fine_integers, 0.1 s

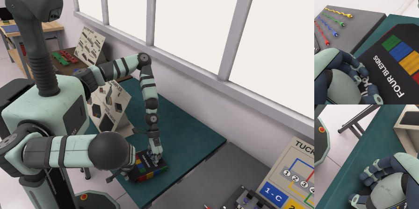R 310 -10 891, 21 -5 -98, -59 79 -17, 27, tips 13 20 104, 17 59 105, 3 59 105, -10 59 102. L 412 93 897, -16 -13 -98, -61 79 0, 9, tips 14 -24 90, 15 -55 92, 5 -37 62, -8 -34 56. Base. Camera 486 -536 1689, -8 81 -59, 99 14 6
31045,-1009,89076,-9427,27960,-1784,2685,1281,1965,10417,1726,5937,10517,298,5881,10512,-1022,5891,10173,41212,9339,89716,9563,-27876,1043,932,1423,-2370,9027,1458,-5470,9167,516,-3653,6238,-831,-3379,5568,0,0,0

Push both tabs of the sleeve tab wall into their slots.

31179,-1061,88989,-9395,27991,-1853,2719,1293,1956,10419,1723,5944,10515,296,5901,10518,-1045,6051,10230,41174,9376,89595,9558,-27869,1038,1063,1430,-2222,9116,1402,-5542,9160,529,-3655,6315,-850,-3379,5624,-3,5,0
